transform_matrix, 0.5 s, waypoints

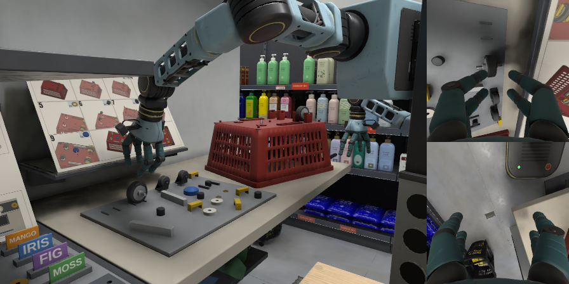R 333 -301 47, 0 0 -100, 0 100 0, 112, tips 19 -66 131, 19 66 131, -19 66 131, -19 -66 131. L 332 606 109, 33 11 -94, 88 33 35, 33, tips 19 25 131, 19 -25 131, -19 -25 131, -19 25 131. Base. Camera -444 859 303, 84 -52 -17, -52 -85 0
right matrix: -1.000 0.000 -0.002 0.333 0.000 1.000 0.000 -0.301 0.002 0.000 -1.000 0.047; gripper: 0.112; thumb: 0.019 -0.066 0.131; index: 0.019 0.066 0.131; middle: -0.019 0.066 0.131; ring: -0.019 -0.066 0.131
left matrix: -0.348 0.878 0.328 0.332 0.938 0.330 0.109 0.606 -0.012 0.345 -0.938 0.109; gripper: 0.033; thumb: 0.019 0.025 0.131; index: 0.019 -0.025 0.131; middle: -0.019 -0.025 0.131; ring: -0.019 0.025 0.131
base: 0.000 0.000 0.000

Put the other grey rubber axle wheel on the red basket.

right matrix: -1.000 0.000 -0.001 0.333 0.000 1.000 0.000 -0.301 0.001 0.000 -1.000 0.047
left matrix: -0.351 0.876 0.331 0.330 0.936 0.330 0.119 0.618 -0.005 0.352 -0.936 0.100; thumb: 0.019 0.024 0.131; middle: -0.019 -0.024 0.131; ring: -0.019 0.024 0.131
base: 0.000 0.000 -0.001
